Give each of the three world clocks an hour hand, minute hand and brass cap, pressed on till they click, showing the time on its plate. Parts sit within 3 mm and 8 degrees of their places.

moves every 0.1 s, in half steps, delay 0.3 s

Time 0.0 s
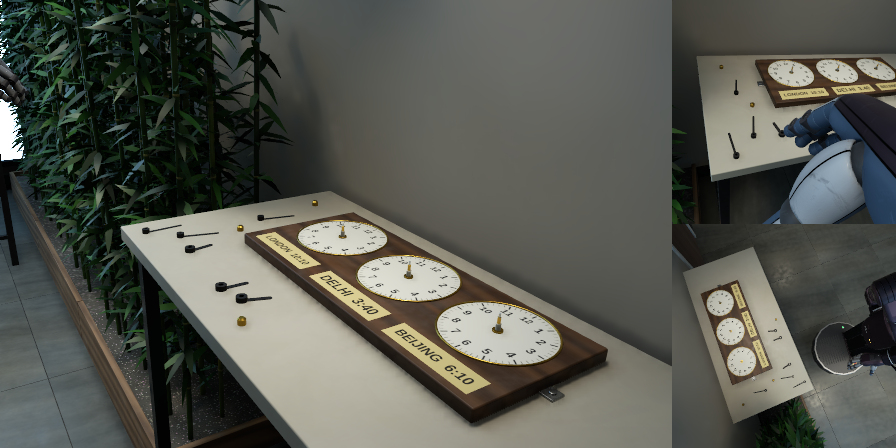C521 R357547509505587549599500490080t513490603i518589604m503590605r489590602l476588586e371476448

hold
R498502500500500502500
R494506499498500510500
R484514497497502524500e521506496
R475522493498504540500e534510490
R459524490497506558500e549514487
R445520488496506575500e564524484
R431508489497510591500e577532478
R424490492500516606500e588544474
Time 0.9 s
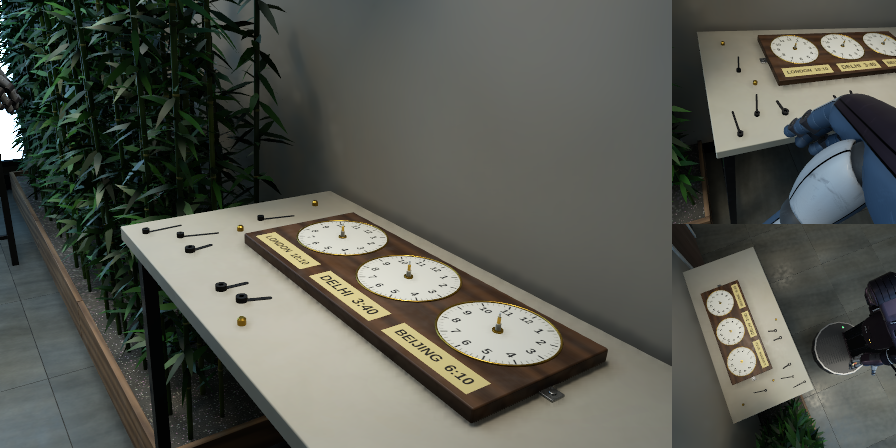C521 R354549508492587548598515488080t513490603i518589604m503590605r489590602l476588586e375478448

R423460500502522618500e595556469
R433428510504530631500e600570464
R459396525504540639500e600584458
R503372539505552644500e597596451
R559362552504564649500e592610444
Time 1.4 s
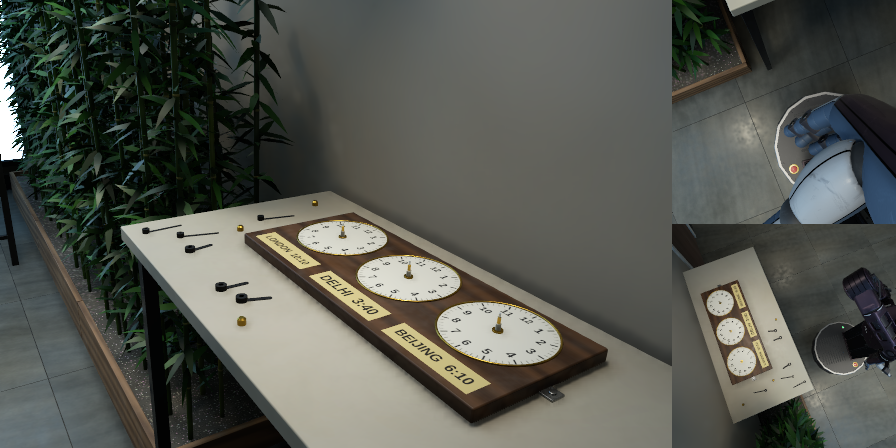C521 R335548506436556552554582479080t513490603i518589604m503590605r489590602l476588586e394486442

R625374560500574649500e581618438
R686406560495584646500
R735460549488590638500
R760522527479594632500e539624424
R765586499468596624500e522618427
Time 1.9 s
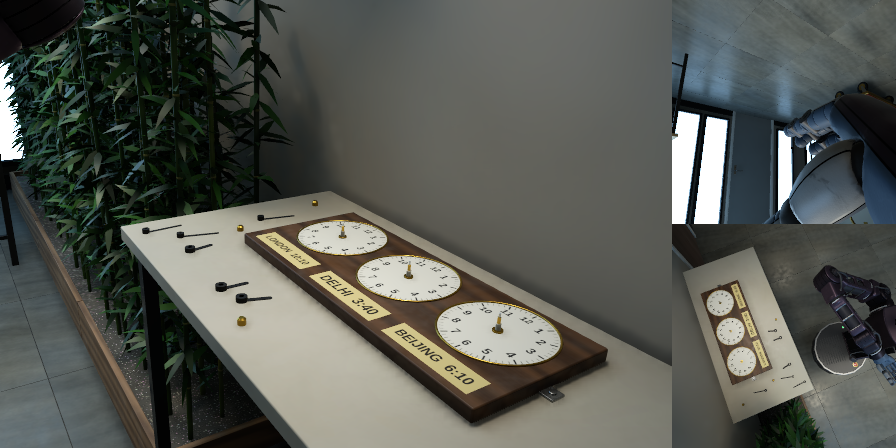C521 R342515517455472585432572488080t513490603i518589604m503590605r489590602l476588586e417510430

R746642467460594615500e508606424
R707680438454590603500e497594428
R661698413450582594500e490586433
R614698395449572584500e483574440
R575688386449564576500e480562443
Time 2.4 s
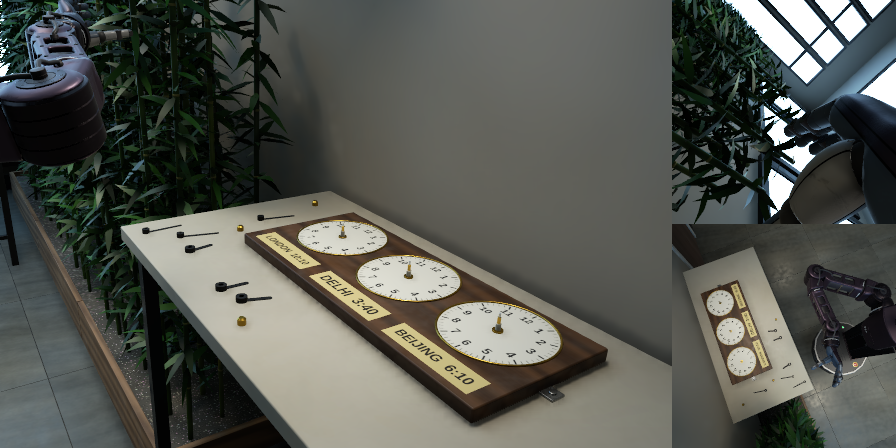C521 R408525521557500582420479556080t513490603i518589604m503590605r489590602l476588586e425539411

R537658389452554562500e480542454
R511636398455542553500e481536460
R498604414464532540500e484526468
R492574433472524529500e488518477
R492542458482514519500e492510486
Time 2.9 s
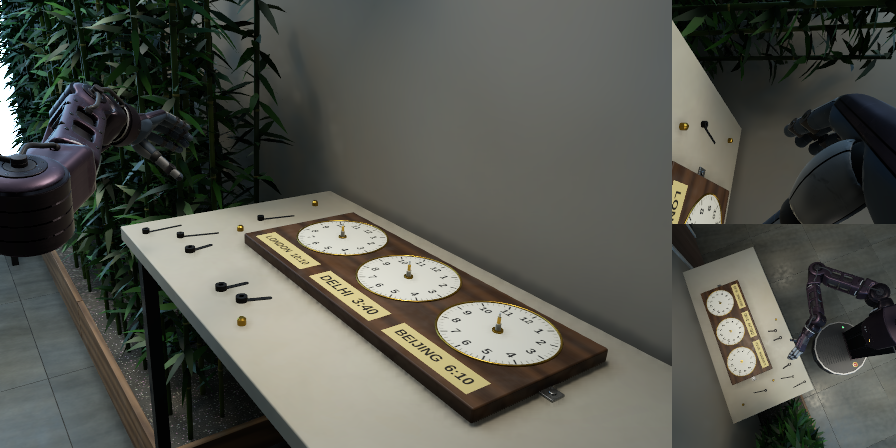C521 R436575494565572524487479597080t513490603i518589604m503590605r489590602l476588586e421556396

R495518483
R498504498497502504500
R498500502
hold
hold
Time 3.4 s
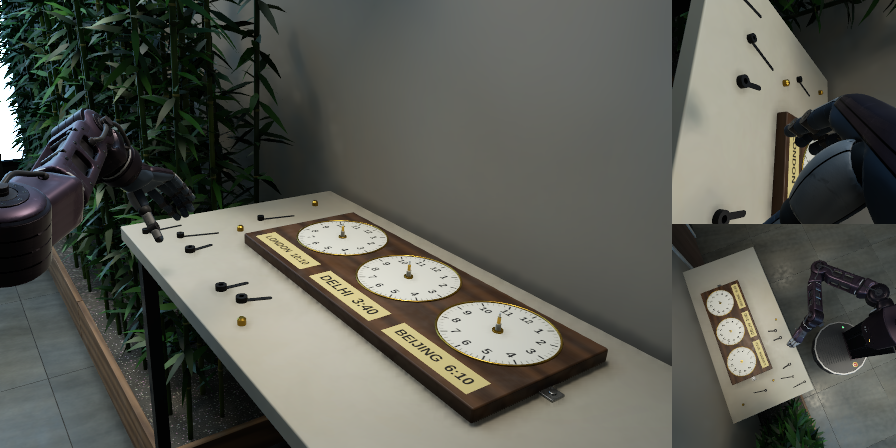C521 R435592478548588497508500600080t513490603i518589604m503590605r489590602l476588586e418561391

hold
hold
hold
R497498504
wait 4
Ri499500500m500492500r500497501
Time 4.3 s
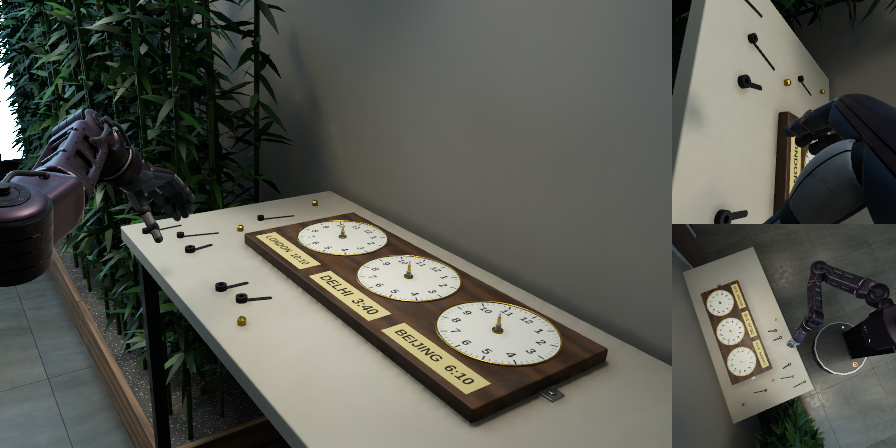C521 R435592478548588496508500600080t513490603i518589604m503590605r489590602l476588586e419561391

Ri497500500m500471494r500480500l501490505
Ri496500500m501454476r501451484l504464503
Ri496500500m502459464r502450462l506447484
Rm502479468r502470458l504459461
Rl502483464
Rm500498494l500499481
Rm500499496l501501496
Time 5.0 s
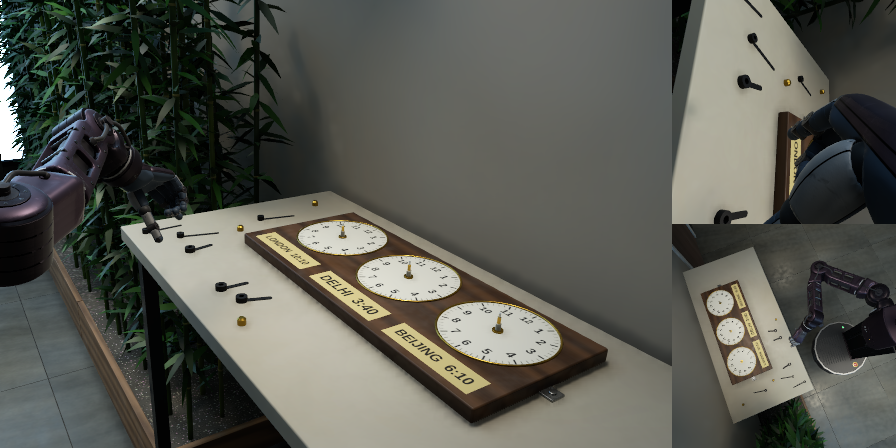C521 R435592478548588496508500600062t513490603i513588604m505539576r491536576l481539580e419561391

R500500500t500507501i500494500r500500496l500501497
R508504501t500511498i500488494
R520512500t500512494i500487491
R536520501t500512488i500489488
R549526501500502498500t500511489i501490492
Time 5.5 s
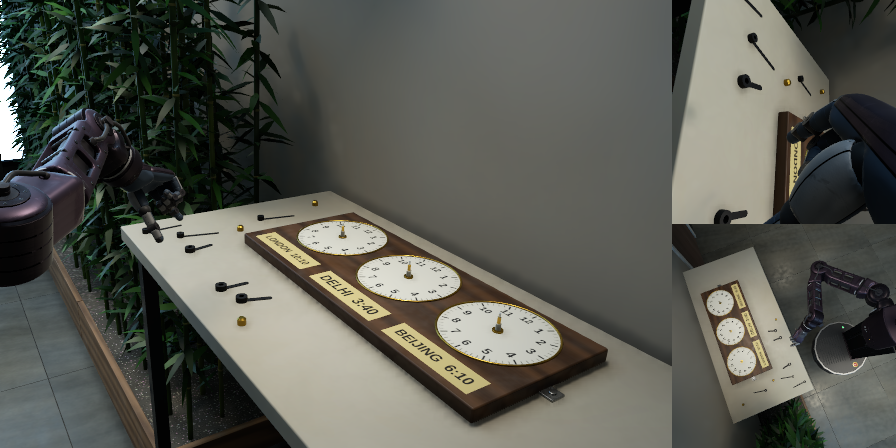C521 R435592478548588496508500600053t513494604i513583605m505536563r492534557l482533551e419561391

R553532502t501511493i501490496
R551538501t501509497i501495499
R544544502t500503499i500497499m500500499
R534544502t500503500i500497500m500501500
R520542502t500502500
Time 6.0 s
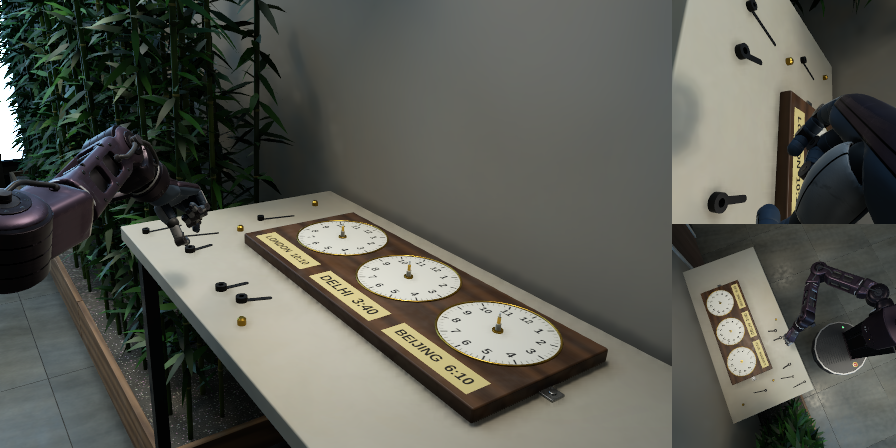C521 R446599478548588496509500600024t514513591i514564592m505536563r492534555l482533550e418563391

R510540500
R502534500t500500499i500498499
R500526500i500500499m500499500
R498518502t500501500
R498512502i500501500
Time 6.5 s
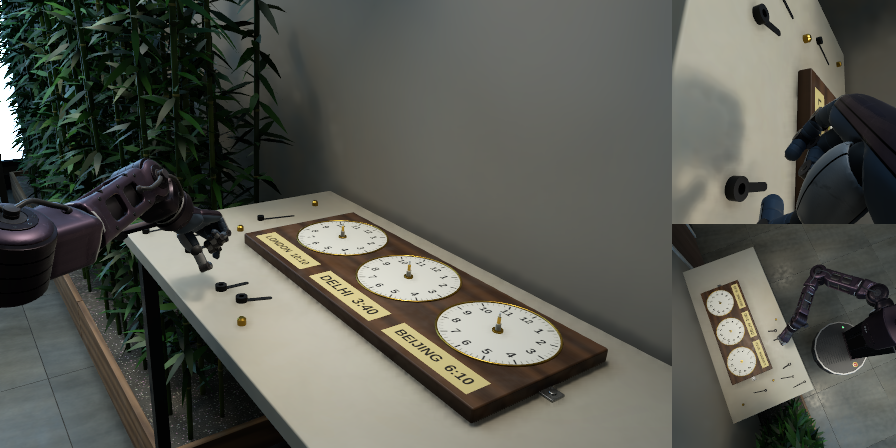C521 R453610478548588496509500600018t514518591i514560592m505537563r492534555l482533550e417567392

hold
Ri500500501
hold
hold
hold
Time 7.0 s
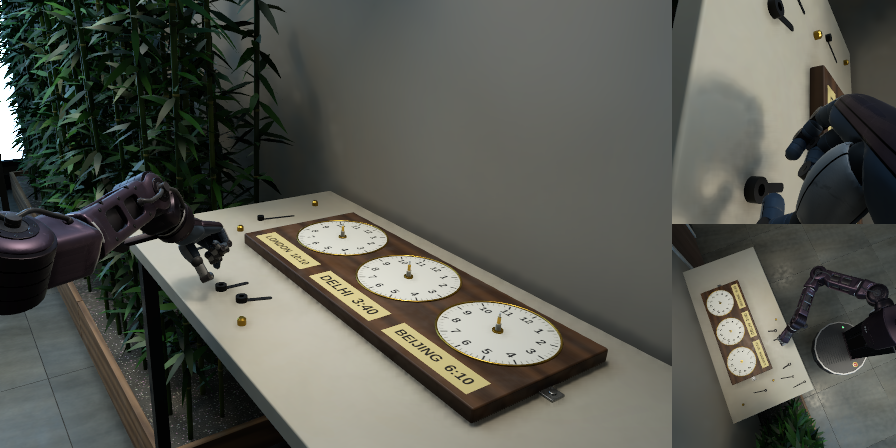C521 R453614478548588496509500600017t514518591i514560591m505536563r492534555l482533550e417570393

R500502502
R500504500
R502508500
R502508498
R502510500
R502510500
R502510500500502500500
R504508499
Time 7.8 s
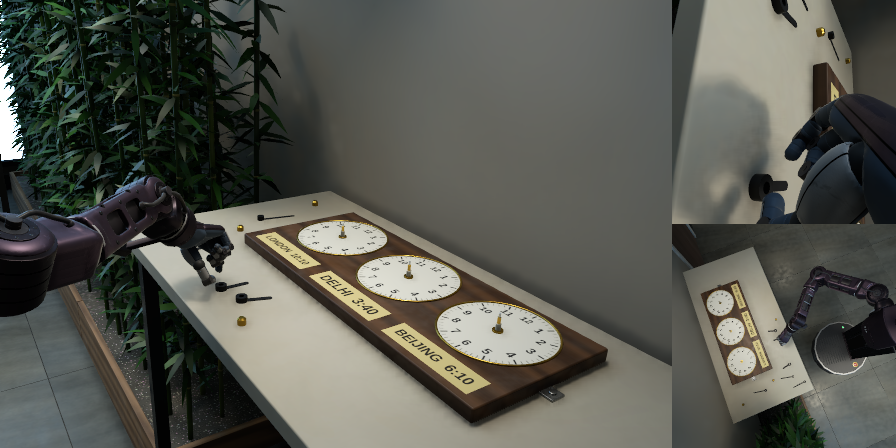C521 R454615478548588496509500600017t514519591i514560592m505536563r492534555l482533550e416570393

R504508499
R504508501
R504508501
R506508501
R504510501
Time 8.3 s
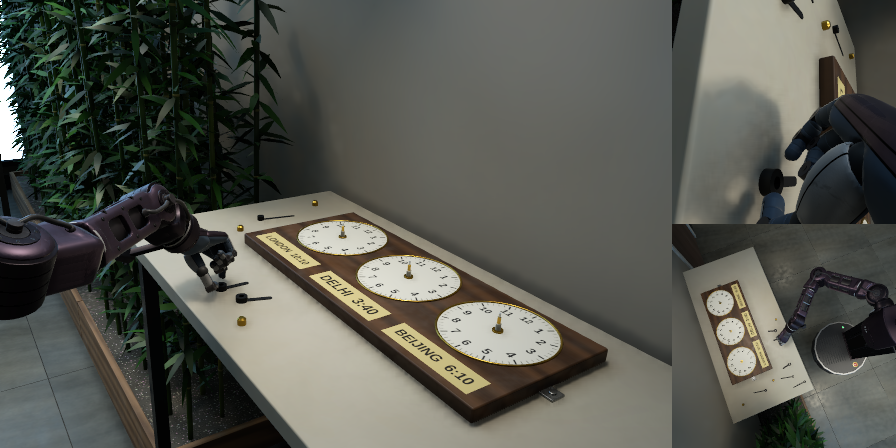C521 R455618478548588496510500599017t514519591i514560592m505536563r492534555l482533550e416571393

R502510500
R500510500
R498498500
hold
hold
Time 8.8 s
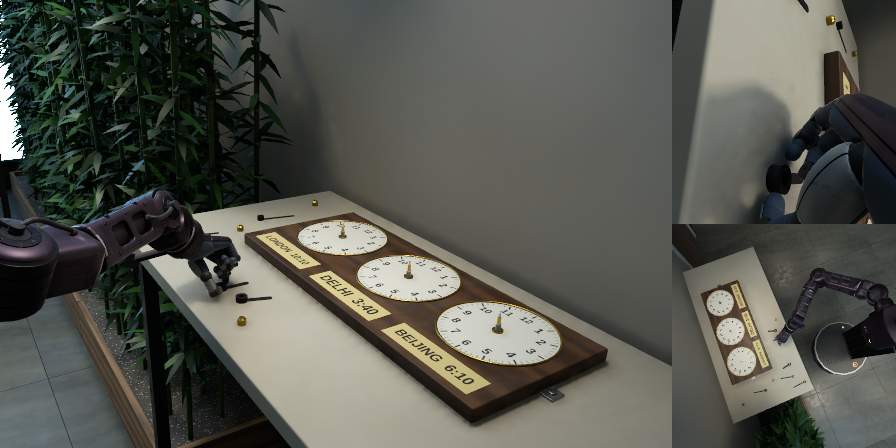C521 R457620478548588496510499600017t514519591i514560591m505536563r492534555l482533550e416572394

hold
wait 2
R500500502t501505500i501495500
hold
Ri501495500
Rt500502500i500495500
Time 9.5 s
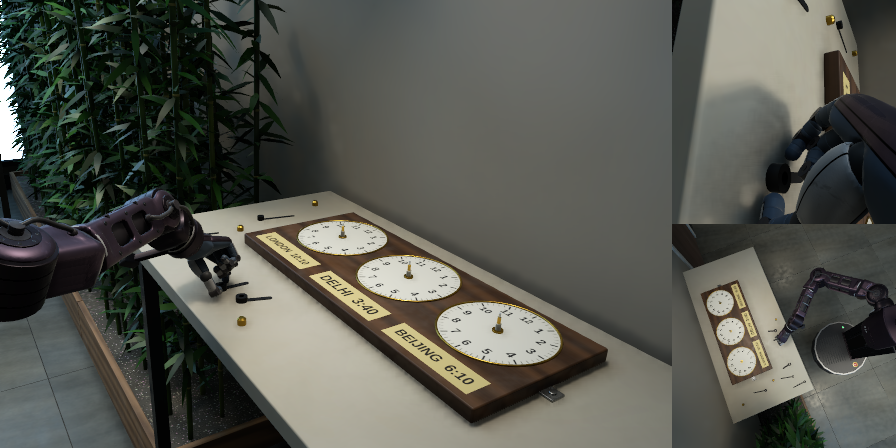C521 R457620478548588496510500599017t514519591i514560592m505536563r492534555l482533550e416572394

Ri500495500
Rt500502500i500495500
Rt500501500i500499500
Rt500501499i500498499m500501499
Rt501503498i501496498m500500497r500500498l501500498
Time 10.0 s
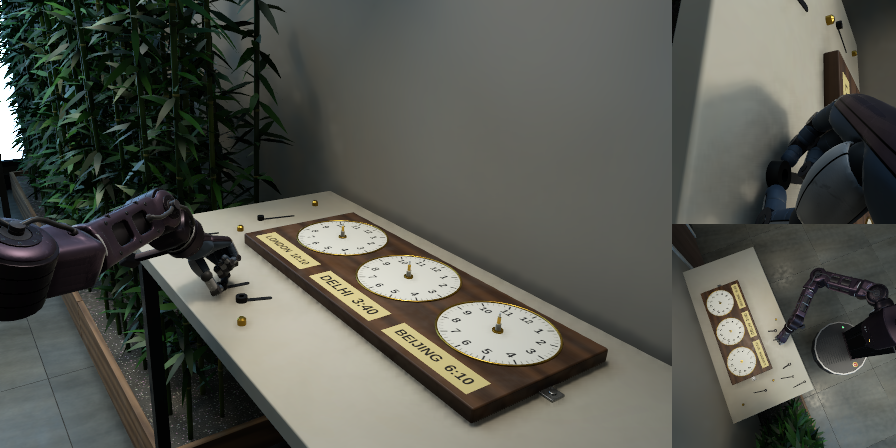C521 R457619478548588496510499599008t514524591i515553592m505536562r492534555l482533550e416572394

hold
Rm500500497r500500497l501500498
Ri500497499m500500497l500500498
Rt499502500r500500498
Rr500501499l500501499
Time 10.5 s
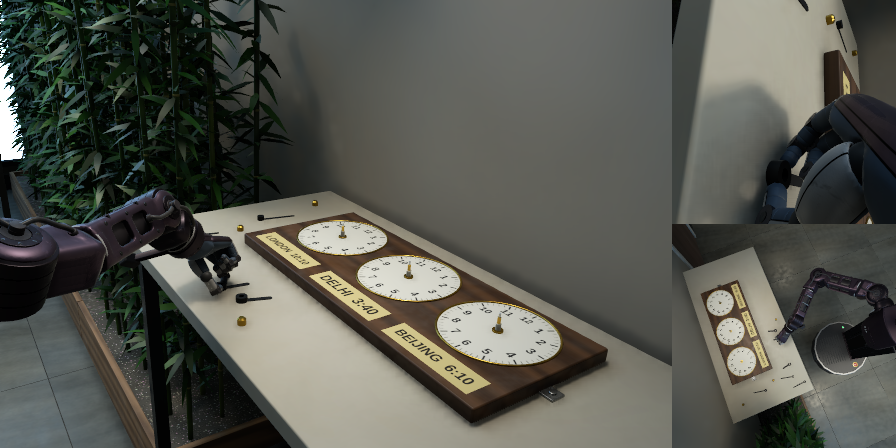C521 R457620478548588496510500599006t515525590i515552591m505536560r492533554l482533548e416572394

Rm500501500r500501499
hold
hold
R498494502
R498486502
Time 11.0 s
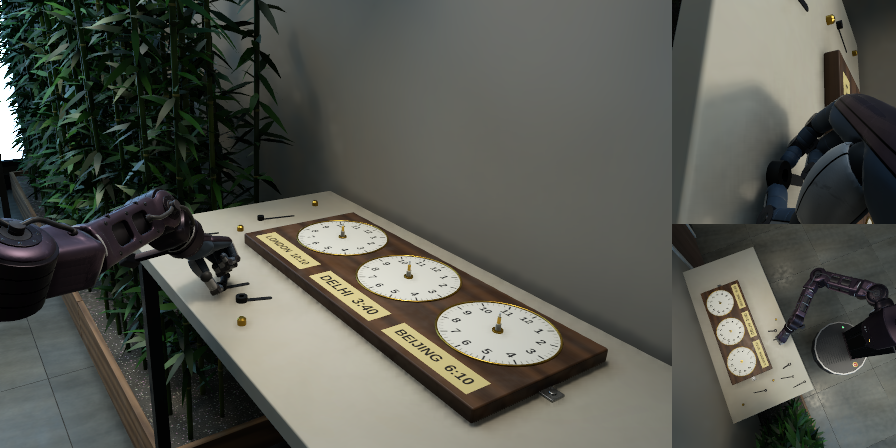C521 R457620478548588496510500599007t514525590i515552591m505537557r492534551l482534546e416572394

R500474500
R500462500
R498450502
R498442502
R498436502
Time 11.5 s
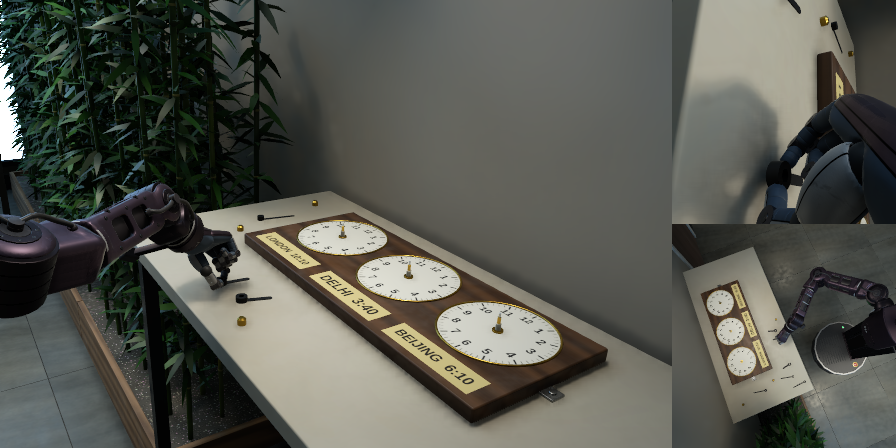C521 R457617478548588495510500599007t514525591i515552592m505537557r492534551l482534546e416571393

R498436502
R498444502
R498454502
R500468500
R498480500
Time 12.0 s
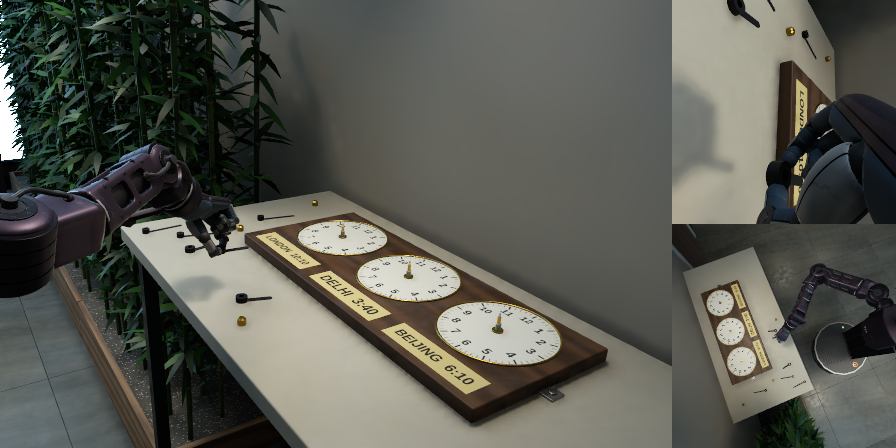C521 R457601478548588496510500600007t514525591i515552592m505537557r492534551l482534546e418565393

hold
R498496502
hold
hold
hold
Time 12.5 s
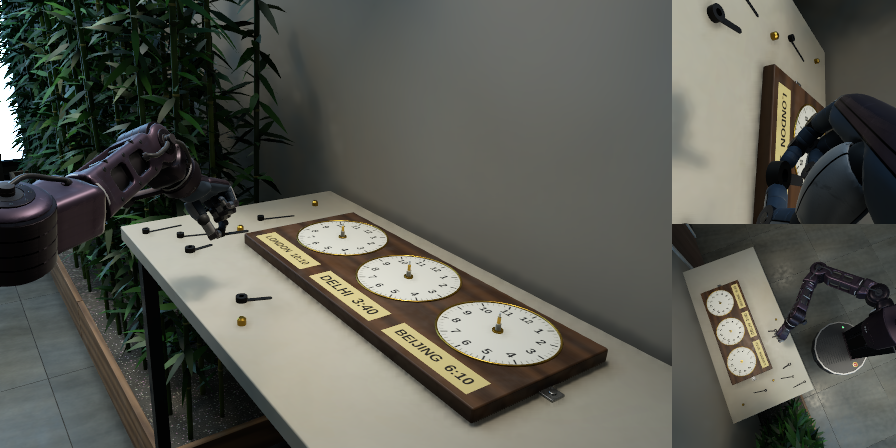C521 R457596478548588496510500600007t514525591i515552592m505537557r492534551l482534546e419561393

B503499501
B511496503
B523492507
B535488511
B546485515
B554483518
B561481520
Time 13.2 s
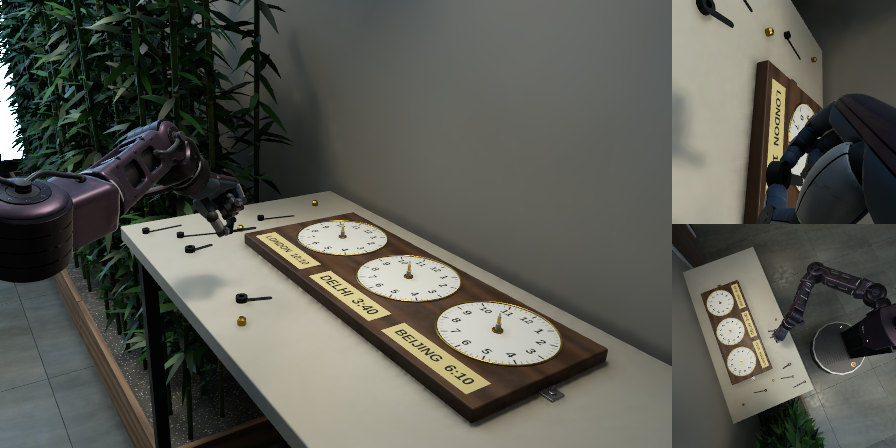C521 R460595479548587496509499600007t514525591i515552592m505537557r492534551l482534546e424561394

B563479520
Rt501502499 B565479521
B563479521
B558481519
B552483516
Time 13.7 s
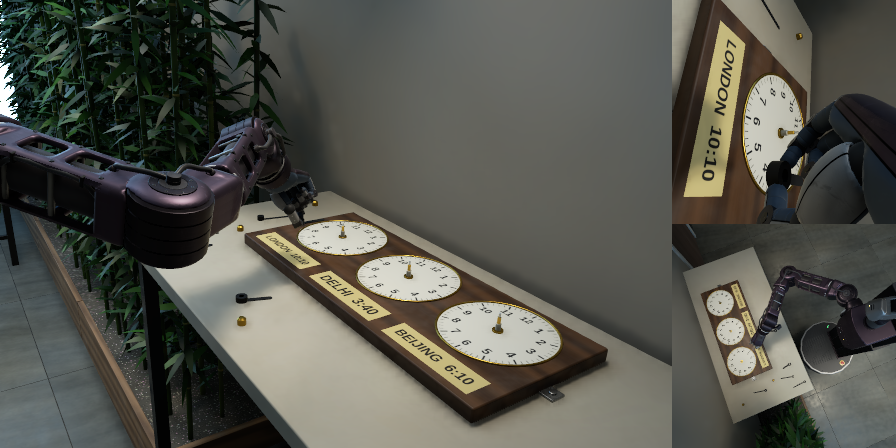C521 R491595494548588499502500600007t514525591i515552592m505537557r492534551l482534546e456561405

B543486514
B532489511
B521493507
B510497503
hold
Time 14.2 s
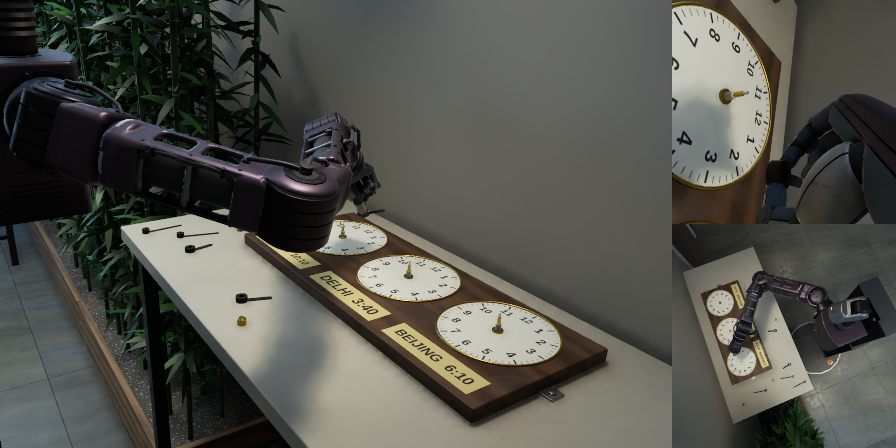C521 R517596509548588502496500600007t515525590i515552592m505537557r492534551l482534546e489561418

hold
hold
hold
hold
hold
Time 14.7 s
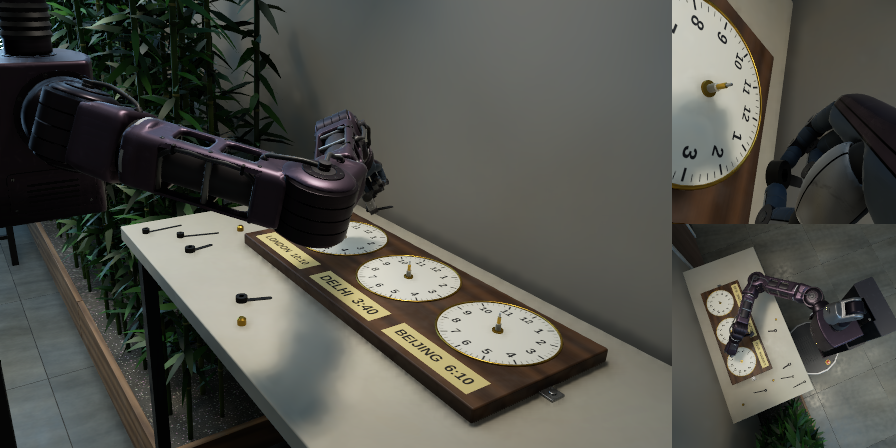C521 R519595511548588503495500600007t515525590i515552592m505537557r492534551l482534546e495561421

hold
R495498503500496500500
R493498507500490502500
R488498512500482502500
R483498517499474504500
R480498521499468504500
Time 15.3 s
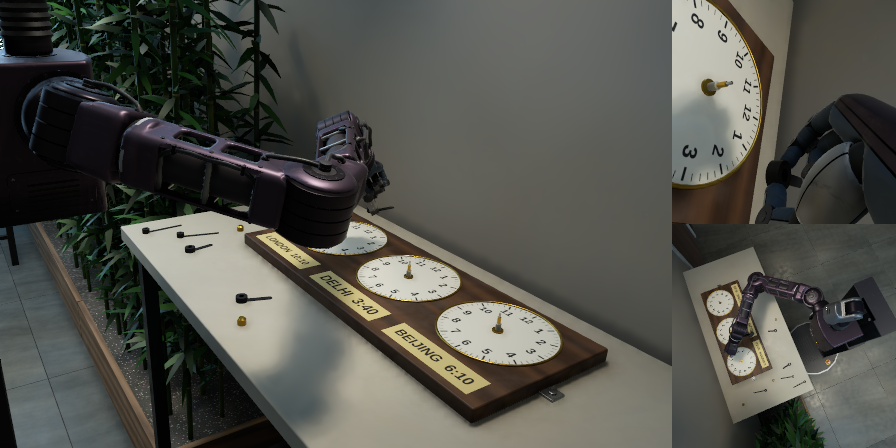C521 R520596511548588503495500600007t515525590i515552592m505537557r492534551l482534546e495561421

R477498524499462504500
R477498526500460502500
R475498526500458502500
R475500524500458500500
R475502524502460500500
